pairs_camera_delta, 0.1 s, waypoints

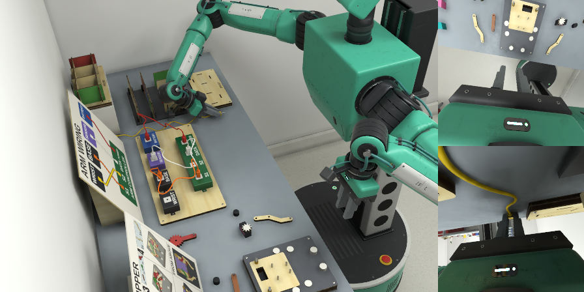R -12 -127 1828, 78 30 55, -26 -64 73, 11. L 295 146 1132, -7 76 64, -30 -63 71, 25. Base. Camera 1143, -6 -74 -67

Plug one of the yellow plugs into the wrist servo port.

R: position x=+5 y=-24 z=-19 rotation rx=+0.0 ry=-0.4 rz=-0.5 grip=-11 | L: position x=+0 y=+0 z=+0 rotation rx=-0.1 ry=-0.1 rz=+0.3 | base forward=+1 left=+0 turn_left=+0.0
